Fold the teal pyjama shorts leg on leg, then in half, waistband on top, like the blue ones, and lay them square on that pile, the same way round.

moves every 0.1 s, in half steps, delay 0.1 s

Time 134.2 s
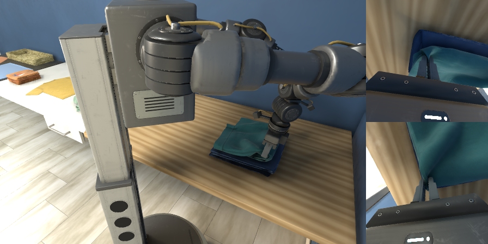C532 R577644413487599508554500584010e588540357 L606644461487599508447500415004e562545472

R519518487500500498500 L521518487500500496500
R514514491 L517514489
R510510494 L512510493
R506506496
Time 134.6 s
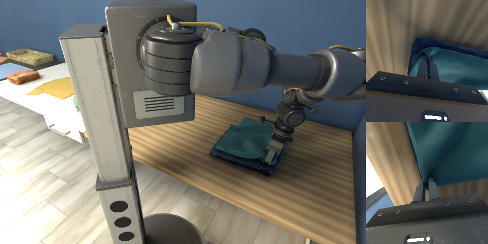C532 R580647411488599508554499584010e588542356 L610647459488599508447500415004e561552463

L504502500
hold
hold
hold
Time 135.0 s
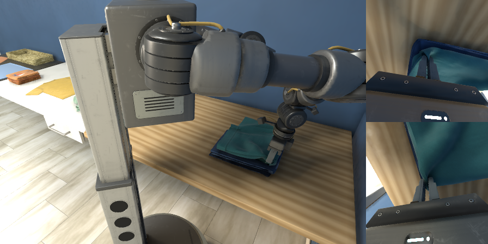C532 R581648411488599508554499584010e588543355 L611647459488599508447500415004e560553461

R500502500498500500532 L500502500500500500534
L500504500
R500504500 L502506500
R500504500 L502506500
R496504494 L504504504502500498500
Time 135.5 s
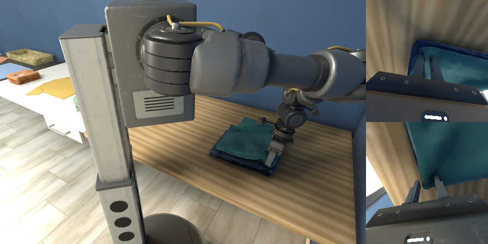C532 R581648411488599507554500584042e588543356 L611648459488599508447500415024e560554460

R491502488 L507502512506502496500
R489502484 L509502516510502494500
R489500484 L509500518510502494500
R491500484 L509500516510500494500
